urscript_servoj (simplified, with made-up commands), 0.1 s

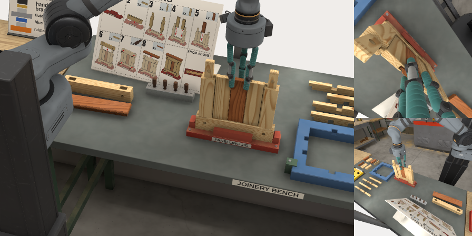R joints 25 36 48 76 -18 65 11, 422 -463 1014, 0 -1 -100, -100 -1 0, 32. Torso joints 867. Base. Camera -828 -593 1914, 74 18 -64, 26 -97 3
servoj([0.4308, 0.6329, 0.8385, 1.3232, -0.3157, 1.1358, 0.1947])
rq_move(191)
set_torso([0.867])
set_base([0.000, 0.000, 0.0000])

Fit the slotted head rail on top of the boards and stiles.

servoj([0.4459, 0.6068, 0.7668, 1.3189, -0.3480, 1.2203, 0.1496])
rq_move(149)
